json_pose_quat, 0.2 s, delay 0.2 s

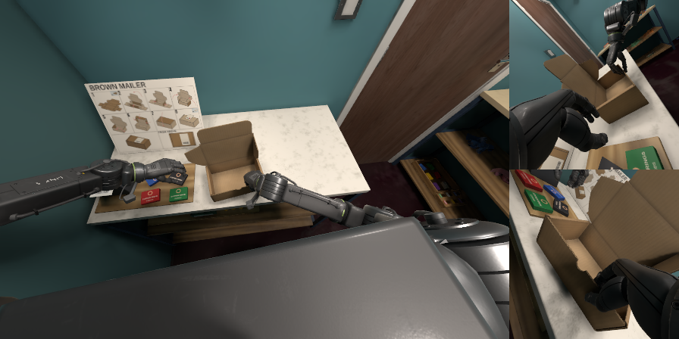R 393 -51 51, 3 1 -100, 92 39 3, 0, tips 14 35 104, 18 46 106, 4 43 104, -10 39 102, -23 41 92. L 455 207 114, 10 -29 -95, -32 90 -30, 28, tips 13 -19 105, 18 -60 105, 3 -60 106, -10 -60 102, -23 -61 92. Base. Camera 118 -12 668, 50 -10 -86, -19 -98 0
{"right": {"position": [0.393, -0.051, 0.051], "rotation": [0.010, 0.553, 0.833, 0.014], "gripper": 0.000, "thumb": [0.014, 0.035, 0.104], "index": [0.018, 0.046, 0.106], "middle": [0.004, 0.043, 0.104], "ring": [-0.010, 0.039, 0.102], "little": [-0.023, 0.041, 0.092]}, "left": {"position": [0.455, 0.207, 0.114], "rotation": [0.025, -0.167, 0.974, -0.152], "gripper": 0.028, "thumb": [0.013, -0.019, 0.105], "index": [0.018, -0.060, 0.105], "middle": [0.003, -0.060, 0.106], "ring": [-0.010, -0.060, 0.102], "little": [-0.023, -0.061, 0.092]}, "base": [0.000, 0.000, 0.000]}

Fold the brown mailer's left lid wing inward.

{"right": {"position": [0.393, -0.051, 0.049], "rotation": [0.009, 0.552, 0.834, 0.013], "thumb": [0.014, 0.060, 0.090], "index": [0.016, 0.028, 0.097], "middle": [0.004, 0.037, 0.101], "ring": [-0.009, 0.036, 0.100], "little": [-0.023, 0.042, 0.092]}, "left": {"position": [0.476, 0.260, 0.118], "rotation": [0.026, -0.176, 0.972, -0.153], "thumb": [0.013, -0.020, 0.105]}}
